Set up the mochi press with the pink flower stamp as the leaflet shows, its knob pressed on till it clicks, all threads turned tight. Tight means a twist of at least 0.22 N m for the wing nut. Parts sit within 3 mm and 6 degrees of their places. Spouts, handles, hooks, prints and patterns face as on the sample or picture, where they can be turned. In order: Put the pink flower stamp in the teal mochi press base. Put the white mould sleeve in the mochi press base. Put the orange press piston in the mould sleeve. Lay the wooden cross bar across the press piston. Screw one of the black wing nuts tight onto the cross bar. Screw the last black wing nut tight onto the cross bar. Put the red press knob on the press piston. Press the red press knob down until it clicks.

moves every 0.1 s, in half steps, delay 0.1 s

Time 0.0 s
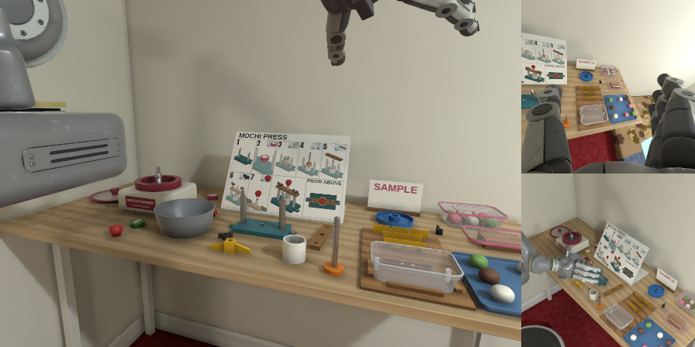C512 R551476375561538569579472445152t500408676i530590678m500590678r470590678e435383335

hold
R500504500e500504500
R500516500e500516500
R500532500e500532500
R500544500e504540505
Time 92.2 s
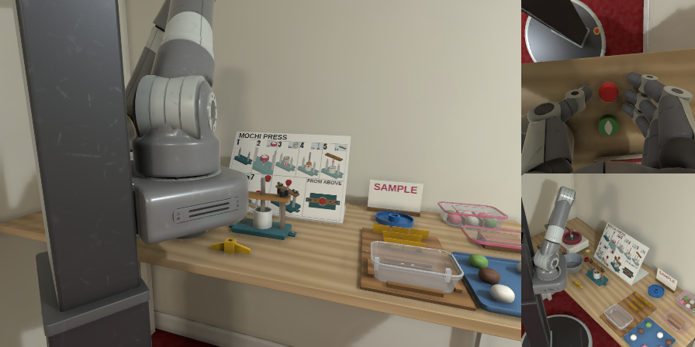C512 R402585450491598483410499544054t500460675i530538678m500538678r470538678e461434450

hold
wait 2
Rt500503501i500496500m500496500r500496500
Rt500511501i500488500m500488500r500488500
Ri500488500m500488500
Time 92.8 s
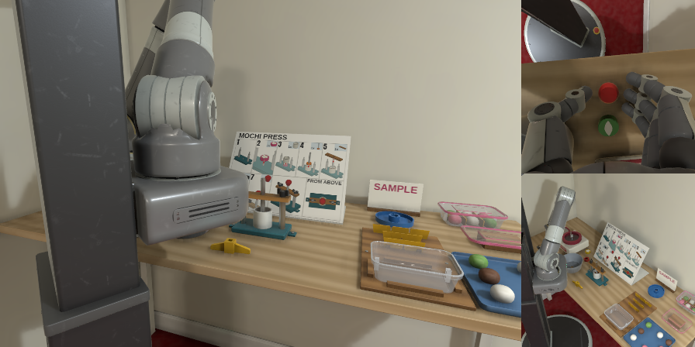C512 R402585450490598483410499544052t500461676i530536678m500536678r470537678e461434450

Rt500512500i500488500m500488500r500488500
Rt500503499i500498500m500498500r500499500
Rt500506498i500497499m500497499r500498499
Rt500510497i500497499m500494498r500497499
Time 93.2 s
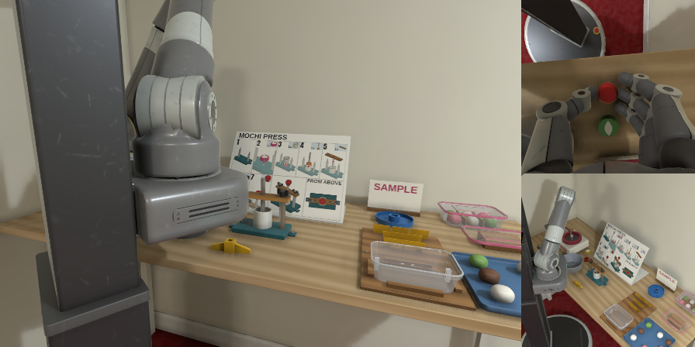C512 R402585450490598483410499544033t500470676i530525678m500527679r470526678e461434450

Rt500512496i500495498m500492497r500495498
hold
R501494498t500510497i500496499m500489497r500496499
R503486499501500498500m500487497
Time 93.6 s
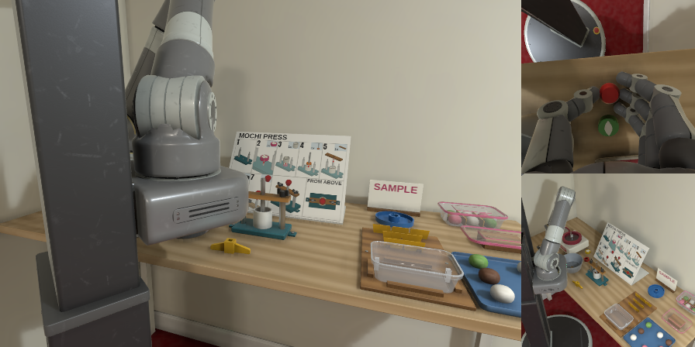C512 R402585450491598483410499544031t500475675i530521676m500529678r470522676e461434450

R506474501501502498500t500508498e516484484
R514460504501504498500e526476471
R530446508505510496500e530460448
R545436510507516492500e531450428
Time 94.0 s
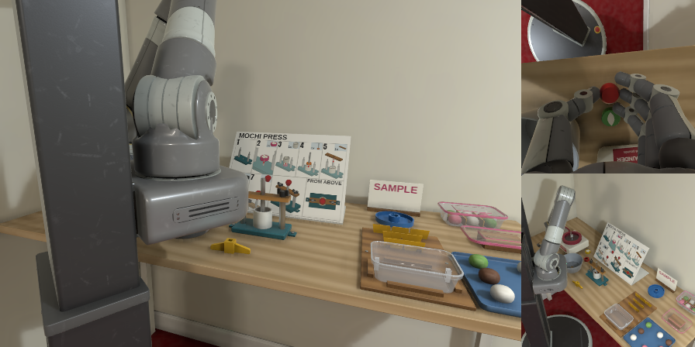C512 R404578451492598484411500546031t500475675i530519676m500529679r470520676e464430446

R561436515508520491500e530446413
R574440520508526491500e523450405
R584446523508530491500
R590452525505530491500
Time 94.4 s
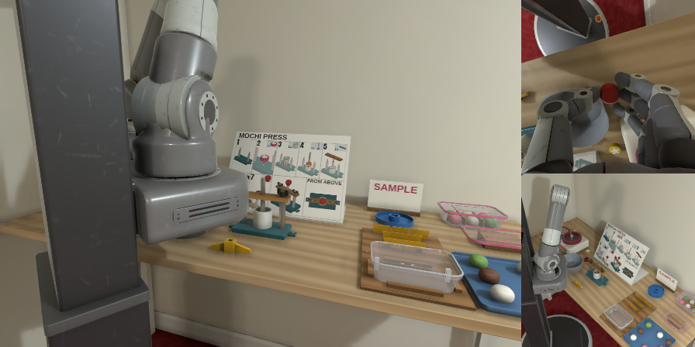C512 R419564455496600492421501561031t500475675i530519676m500529679r470520676e470418427

R594458522504530493500
R594460522503532495500
R596460519500532496500i500499500m500486496r500499500
R598464515500532496500
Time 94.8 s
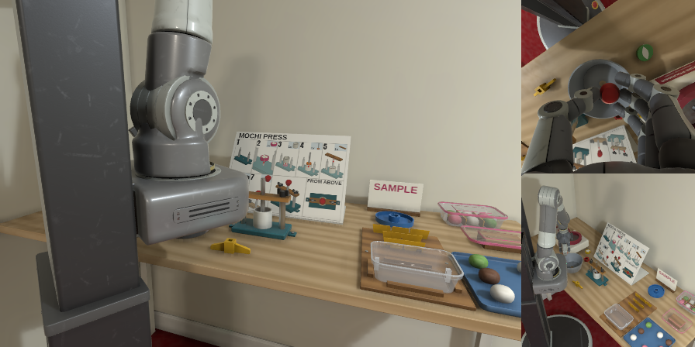C512 R439554460498600496438502578031t500475675i530519676m500529679r470520676e470411406

R599466513502534497500
R599468509503534499500
R599468505502532501500
R603470502503532502500
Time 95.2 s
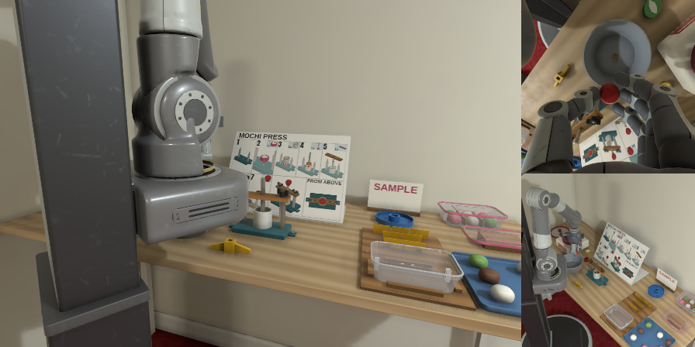C512 R461547463498600498460501592031t500475675i530518676m500529679r470519676e463409394

R602472499504532505500
R602476495504532509500
R602482495505534512500
R600488496505532512500
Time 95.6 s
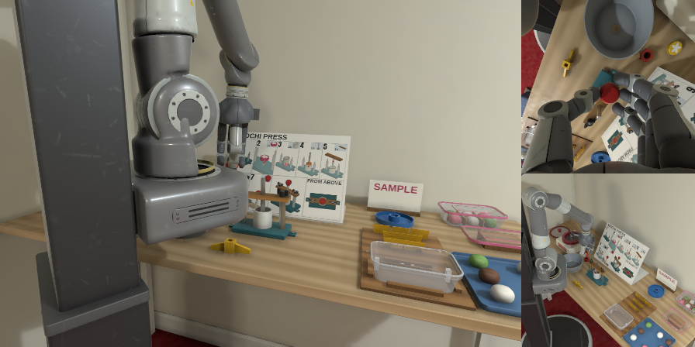C512 R484541462491600503484496599031t500475675i530518676m500529679r470519676e461409390

R586498495502526513500
R569508496502520513500
R546516497502514508500
R525516496501508503500
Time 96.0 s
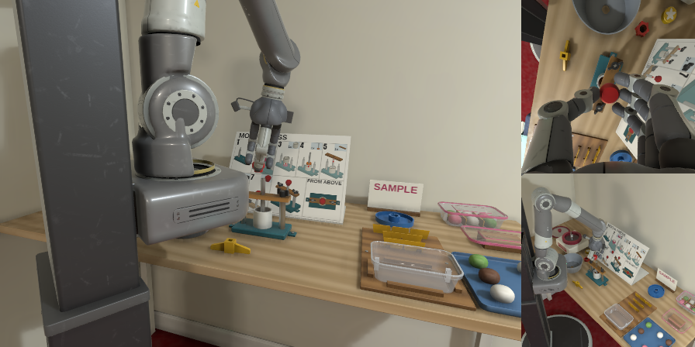C512 R502541462481598507504493600031t500475675i530518676m500529679r470519676e471410394

R508508498500504500500
hold
hold
hold
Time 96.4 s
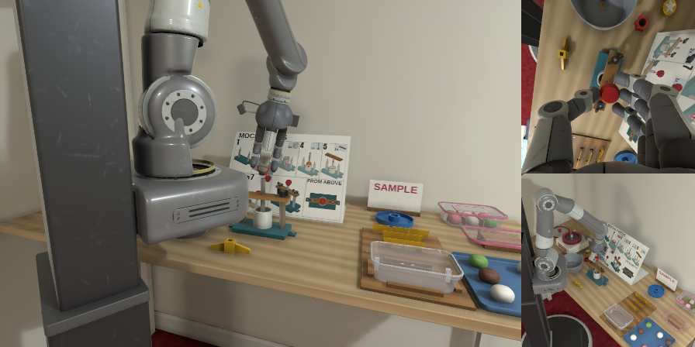C512 R504543461481598508507493600031t500475675i530518676m500529679r470519676e474410395

Rt500508498m500485495
hold
R500504500502500501500
R500506500503500502500
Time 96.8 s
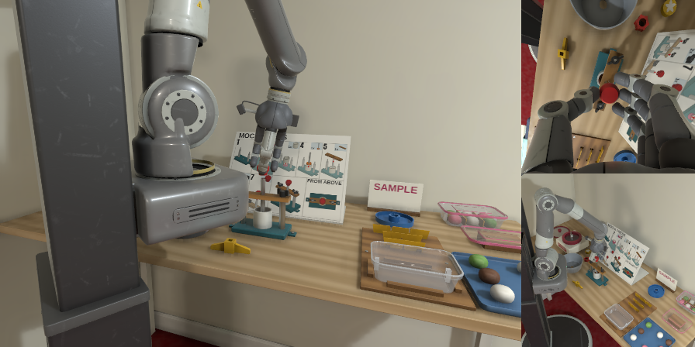C512 R504543461481598508506493600030t500474675i530518676m500528678r470519676e474410395

R500508500503500502500
R500510500
R500512500
R500512500
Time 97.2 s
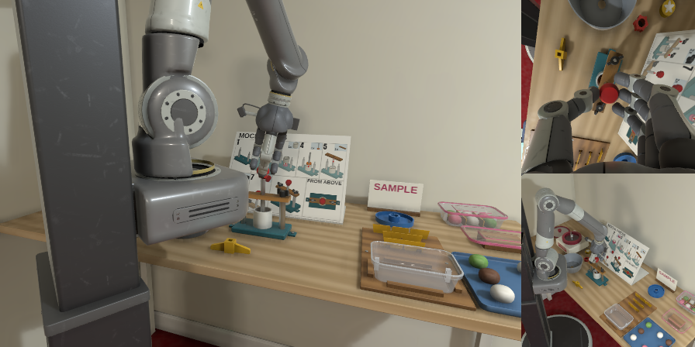C512 R504545462480597510507491599030t500474675i530518676m500528678r470519676e475410395

R498510499
R500510500
R500508500
R500506500
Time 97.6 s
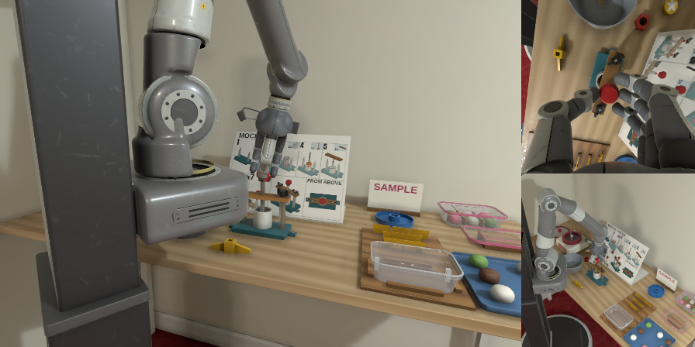C512 R504547462480597510506491599030t500474675i530518676m500528678r470519676e477410396

hold
R500502500
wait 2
R500500500t500506498m500490497
R500498500t500502499m500497499
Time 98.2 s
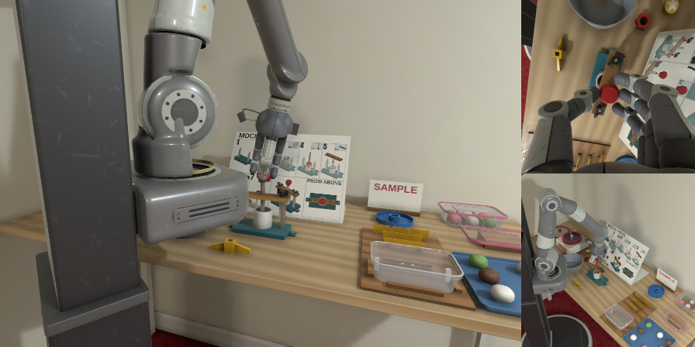C512 R504548462480597510506491599030t500474675i530518676m500528678r470519676e478411397

R499490502t500499500i500501500m500501500r500501500
R500482504t500498500i500503500m500502500r500503500
R500470507t500496500i500504500m500503500r500504500
R502464513t500495500i500506500m500504500r500506500
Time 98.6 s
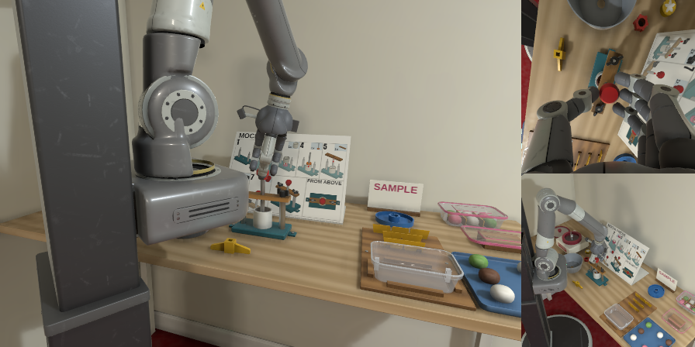C512 R503545462480597510506491599034t500472675i530519676m500530678r470520676e477410396

R501472522t500490500i500513501m500508500r500512501
R501486533i500513502m500505500r500512502
R504496537m500502500
R503502534r500505501
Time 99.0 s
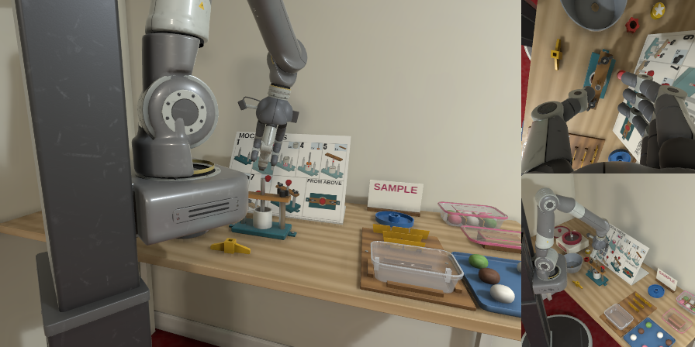C512 R504540468480598510506491599049t500464676i530532677m500536678r470532677e475410396

R500508521i500503500
R500512507
R500516500i500501500r500501500
R500518500
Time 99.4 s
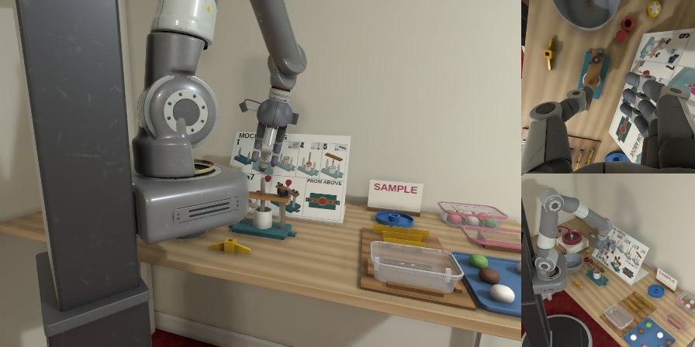C512 R504542472480597510506491599050t500462676i530535678m500536678r470535678e480411399

R500518500
R500518500
R500514500
R500510500
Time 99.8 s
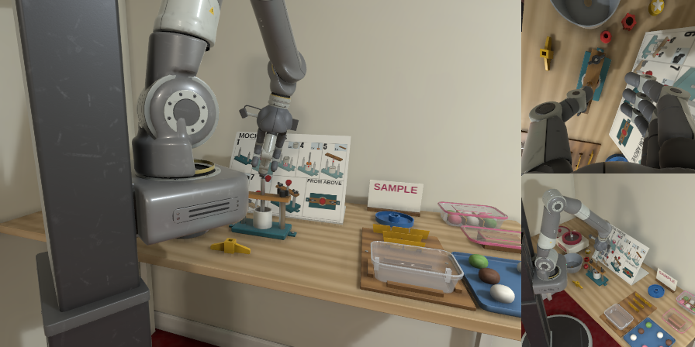C512 R504546472480597510507491599050t500462675i530535678m500536678r470535678e483412401

hold
Rt500499501
hold
R500506500
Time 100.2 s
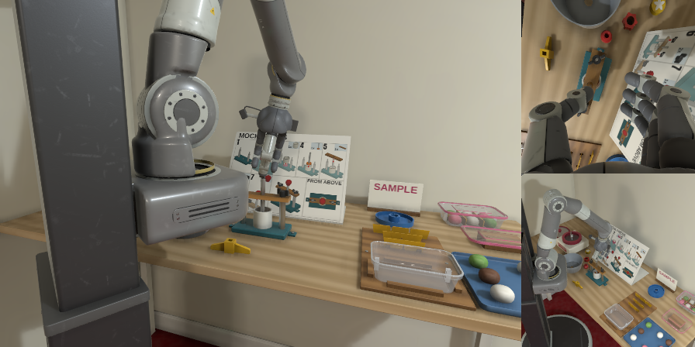C512 R504546472480598509506492599050t500463675i530535678m500536678r470535678e483412401

R500504500
R500496500
R500484500t500498501
R494466499t500499501
R487456499t500501500
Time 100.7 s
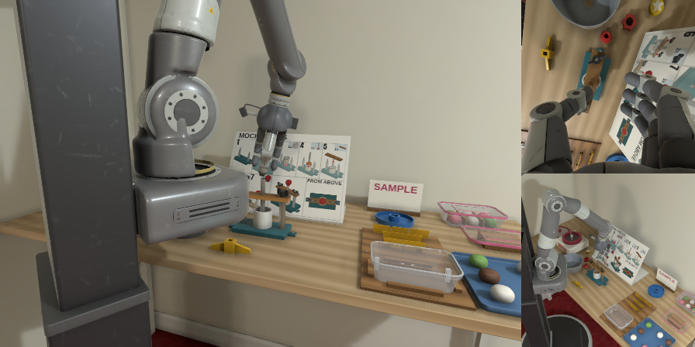C512 R504544472480597510507492599051t500462676i530535678m500536678r470535678e482412400

R484460500t500501500
R487470499
R494484499
hold
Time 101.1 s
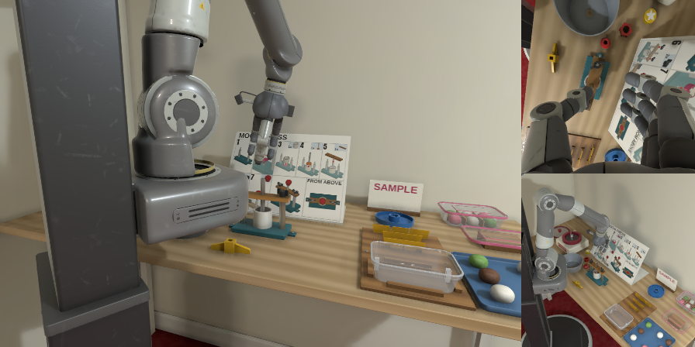C512 R501536471480598510507491599051t500462676i530535678m500536678r470535678e474410396

hold
hold
Rt500497501i500505501m500503501r500505501
Rt500484504i500521503m500516503r500523503
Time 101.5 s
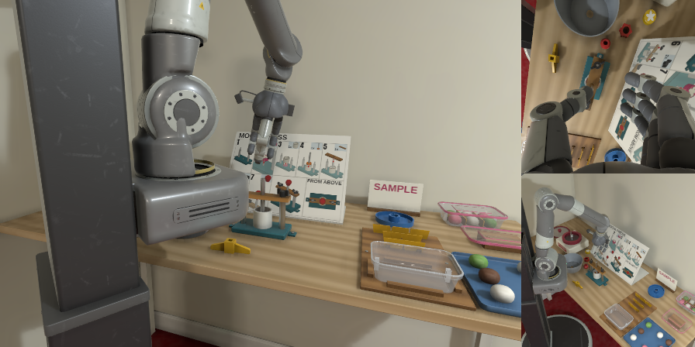C512 R501536471480597510506491599051t500462676i530536678m500536678r470535678e474410396

Rt500464505i500552500m500535504r500558498
Rt500452500i500569489m500547500r500575485
Ri500560482m500540496r500565477
Ri500536483m500524495r500532484
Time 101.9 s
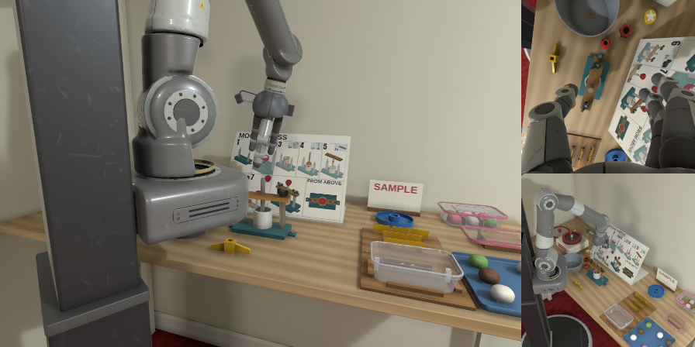C512 R501536471480597510506491599125t500427681i530593677m500574682r470598675e474410396

Rt500486496i500516490r500516489
Ri500512491r500508493
Rt500495498i500509492r500506495
R493502500500498500500t500507499i500507494m500492500
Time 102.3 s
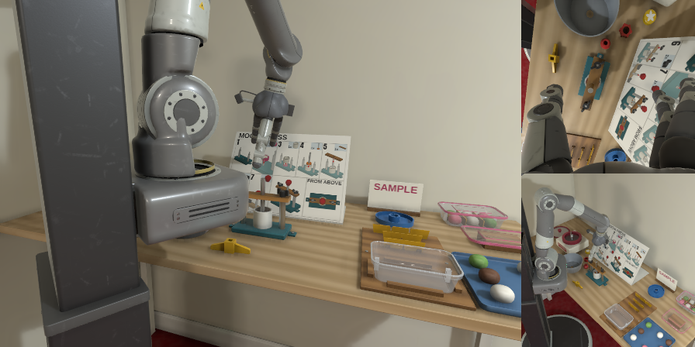C512 R501536471480597510506491599152t500408677i530619661m500590678r470622659e474410396

R482508503499494497500t500512499m500488500
R463516504498486492500t500510499m500489500
R443524506498478487500t500509499m500490499
R426532508498470483500t500508500m500489500
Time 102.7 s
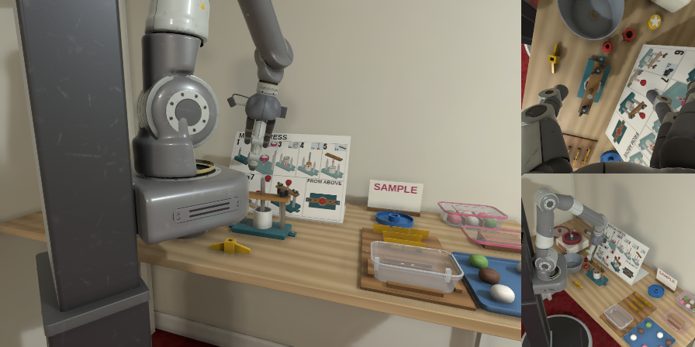C512 R495538472483598507498492600136t500419676i530625657m500578678r470625657e473410396

R413542510497464482500t500508500m500489500
R413546510497464482500t500507500m500488500
R426544508495470485500t500507500m500489500
R446536506496478491500t500507500m500489500
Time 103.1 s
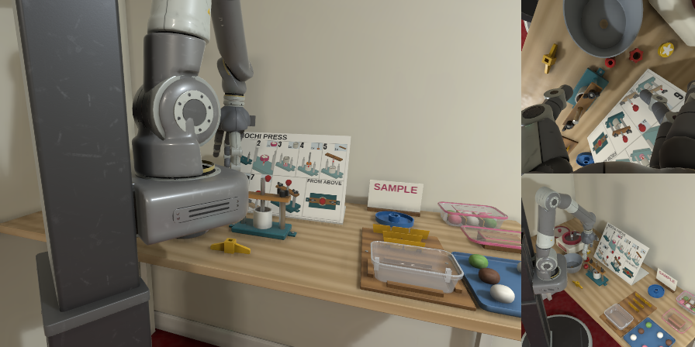C512 R477548474496600502472497596114t500427676i530625657m500565678r470625657e473410400

R467528504499486495500t500507500m500488500
R483516502t500508499m500488500
R493506500500498500500t500509500m500488500
Rt500509500m500488500
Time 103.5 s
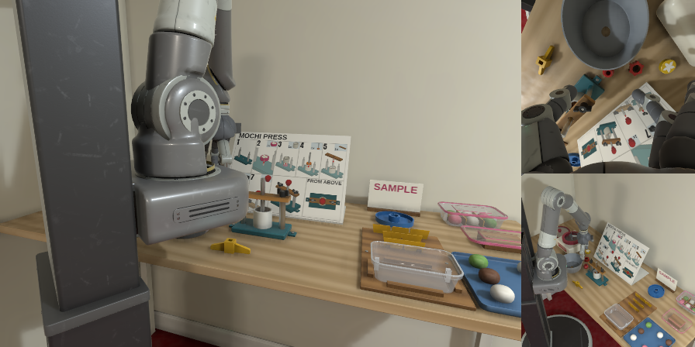C512 R470553475499600500463500593093t500435676i530625657m500551678r470625657e476412407

Rt500509500m500488500
Rt500510500m500490500
Rt500510500m500495500
Rt500509500m500496500
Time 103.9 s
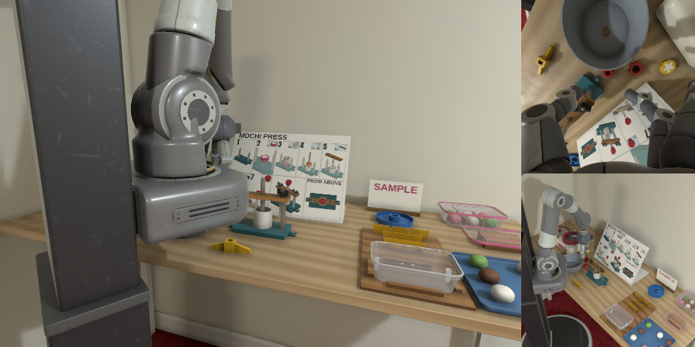C512 R471553475499600500463500593070t500445676i530625657m500538678r470625657e476412407

Rt500511500
Rt500512500
Rt500501499m500497499
Rt500512497i500496503m500479494r500496503
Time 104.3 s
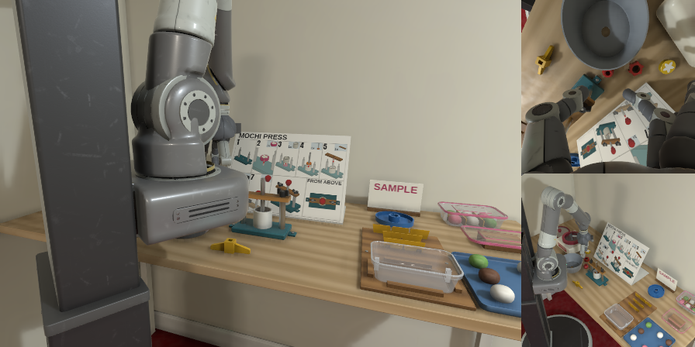C512 R471553475499600500463500593056t500457676i530625657m500536678r470625657e476412407

R500502500t500505500i500500501m500500499r500500499
R500508500t500514498i500497502m500484496r500498502
R501518498t500501501i500502498m500511503r500503498
R501532498
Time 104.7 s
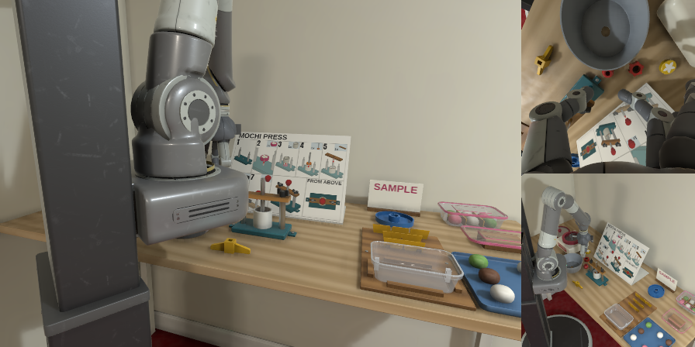C512 R471554475499600500463500593037t500465675i530622659m500525675r470624658e477412408

R500542500
R500552500
R501560498501500498500
R501562498
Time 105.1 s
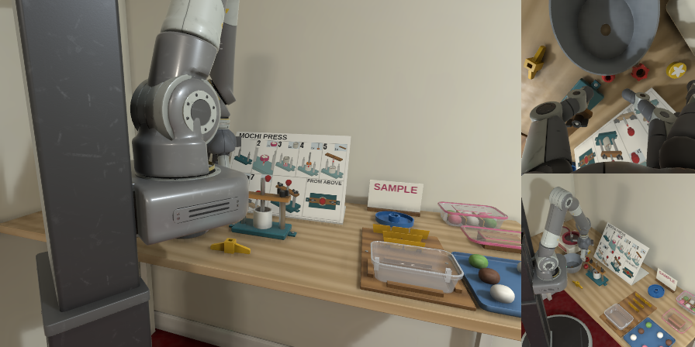C512 R471565475499600499463500593049t500463676i530624657m500535678r470625657e482415416

R500560500
R501558498
R501554498
R501546498
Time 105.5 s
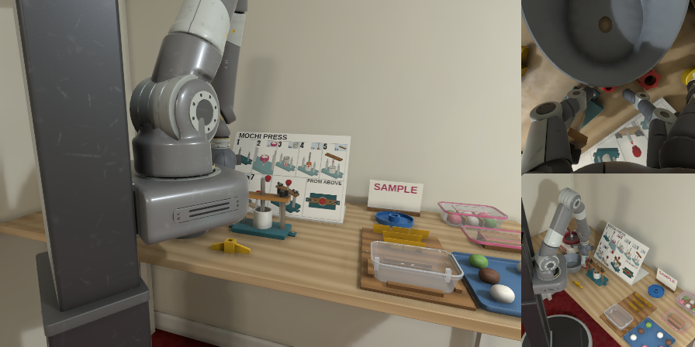C512 R471578474500600499463500593049t500463676i530624657m500535678r470625657e485421428

R500536500
R500526500
R500518500
R500510500
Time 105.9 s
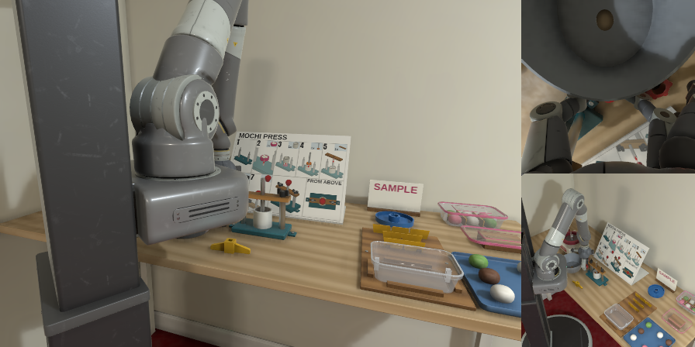C512 R471586474500600500463500593049t500463676i530624657m500535678r470625657e485426437

R500504500
R501502498
hold
hold
Rt500505500m500495500
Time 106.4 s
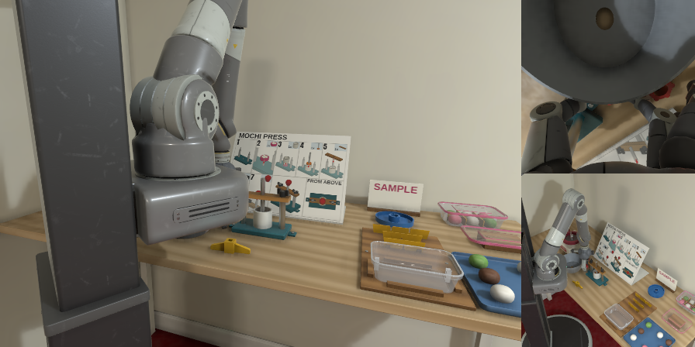C512 R471587474500600500463500593050t500463676i530624657m500535678r470625657e484427438

Rt500512500m500488500
R500498500m500488500
Rt500501500m500498500
R500500500t500506498i500498502m500491497r500498502
Rt500510497i500496504m500484494r500494505
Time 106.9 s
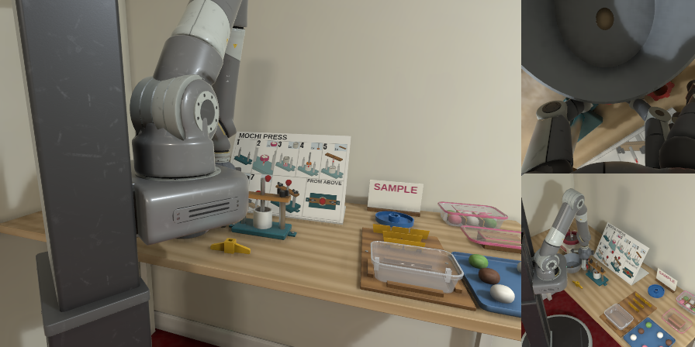C512 R471587474500600500463500593033t500471676i530624657m500527679r470625657e484427438

Rt500513496i500493506m500481493r500491508
R502494501t500513496i500492506m500482494r500491507
R504486500i500492506r500492506
R506474501i500492506r500492506
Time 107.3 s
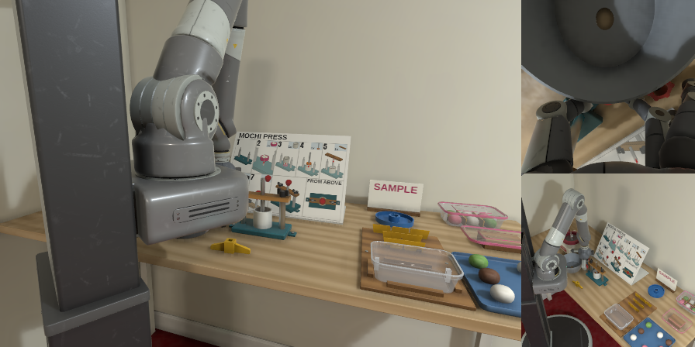C512 R471586475500600500463500593030t500472675i530618662m500525677r470617664e485426438

R507460504i500492505r500492505
R507444504i500492505r500492505
R507430504i500492505
R506420501502504504500i500492505r500493504
